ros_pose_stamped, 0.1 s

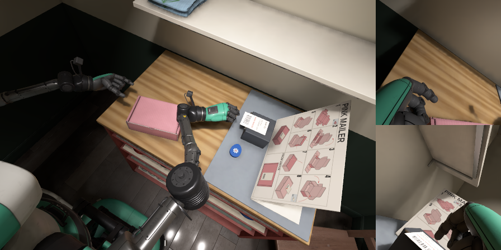R 732 -301 962, 40 -64 -65, 33 -56 76, 21, tips 15 21 124, 16 70 126, 6 43 74, -10 40 66, -21 39 60. L 605 152 990, 18 -92 -35, -91 -29 29, 55, tips 15 1 124, 15 -94 125, 6 -44 74, -10 -40 66, -22 -39 60. Base. Camera 233 -308 1640, 46 19 -87, 48 -88 6
right_pose: {position: {x: 0.7321, y: -0.3007, z: 0.9622}, orientation: {x: 0.875, y: 0.243, z: 0.119, w: 0.402}}
right_gripper: {position: 0.0212}
right_thumb: {thumb_x: 0.0153, thumb_y: 0.0206, thumb_z: 0.1244}
right_index: {index_x: 0.0155, index_y: 0.0702, index_z: 0.1256}
right_middle: {middle_x: 0.0061, middle_y: 0.0434, middle_z: 0.0740}
right_ring: {ring_x: -0.0101, ring_y: 0.0399, ring_z: 0.0664}
right_little: {little_x: -0.0211, little_y: 0.0390, little_z: 0.0597}
left_pose: {position: {x: 0.6048, y: 0.1521, z: 0.9896}, orientation: {x: 0.709, y: -0.415, z: 0.380, w: 0.426}}
left_gripper: {position: 0.0552}
left_thumb: {thumb_x: 0.0150, thumb_y: 0.0012, thumb_z: 0.1245}
left_index: {index_x: 0.0153, index_y: -0.0943, index_z: 0.1253}
left_middle: {middle_x: 0.0063, middle_y: -0.0438, middle_z: 0.0739}
left_ring: {ring_x: -0.0096, ring_y: -0.0402, ring_z: 0.0658}
left_little: {little_x: -0.0217, little_y: -0.0389, little_z: 0.0598}
base: {forward: 0.0000, left: 0.0000, turn_left: 0.000}

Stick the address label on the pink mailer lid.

right_pose: {position: {x: 0.7358, y: -0.3077, z: 0.9567}, orientation: {x: 0.875, y: 0.243, z: 0.120, w: 0.402}}
right_gripper: {position: 0.0164}
right_thumb: {thumb_x: 0.0152, thumb_y: 0.0244, thumb_z: 0.1235}
right_index: {index_x: 0.0145, index_y: 0.0702, index_z: 0.1257}
right_middle: {middle_x: 0.0061, middle_y: 0.0434, middle_z: 0.0750}
right_ring: {ring_x: -0.0101, ring_y: 0.0409, ring_z: 0.0664}
right_little: {little_x: -0.0206, little_y: 0.0388, little_z: 0.0593}
left_pose: {position: {x: 0.6047, y: 0.1520, z: 0.9897}, orientation: {x: 0.709, y: -0.415, z: 0.380, w: 0.426}}
left_gripper: {position: 0.0553}
left_thumb: {thumb_x: 0.0145, thumb_y: 0.0007, thumb_z: 0.1244}
left_index: {index_x: 0.0154, index_y: -0.0945, index_z: 0.1253}
left_middle: {middle_x: 0.0064, middle_y: -0.0438, middle_z: 0.0740}
left_ring: {ring_x: -0.0097, ring_y: -0.0402, ring_z: 0.0652}
left_little: {little_x: -0.0215, little_y: -0.0389, little_z: 0.0597}
